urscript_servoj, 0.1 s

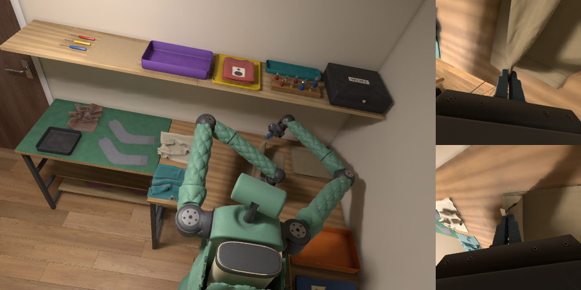R joints 88 44 -85 86 107 -75 40, 896 -194 158, 1 44 -90, 0 -90 -44, 4. L joints 104 4 -106 119 103 -92 111, 466 -126 102, 0 40 -92, -1 -92 -40, 5. Torso joints 571. Base. Camera -547 230 1547, 68 -5 -73, 9 -99 15
servoj([1.5354, 0.7609, -1.4908, 1.4946, 1.8759, -1.3080, 0.7000]) # right
rq_move(246) # right
servoj([1.8176, 0.0702, -1.8475, 2.0810, 1.8049, -1.6113, 1.9314]) # left
rq_move(243) # left
set_torso([0.571])
set_base([0.000, 0.000, 0.0000])

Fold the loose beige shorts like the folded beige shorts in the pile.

servoj([1.4943, 0.7956, -1.4727, 1.4844, 1.9067, -1.2818, 0.6384]) # right
rq_move(252) # right
servoj([1.8116, 0.0299, -1.8661, 2.0458, 1.8168, -1.6231, 1.9313]) # left
rq_move(249) # left
